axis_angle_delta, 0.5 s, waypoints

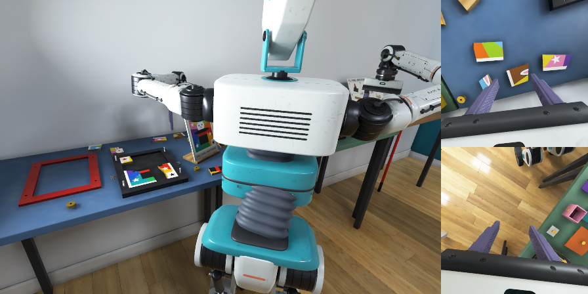R 450 -400 1029, 0 0 -100, 43 90 0, 74. L 508 491 879, 0 -1 -100, -57 82 -1, 81. Base. Camera -632 0 1323, 89 20 -42, 24 -97 3

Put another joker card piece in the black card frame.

right position: 0.0 0.0 0.0
left position: -0.3 1.1 -1.8; rotation: 0.98 0.03 0.20 0.4
base: 0.0 0.0 0.0
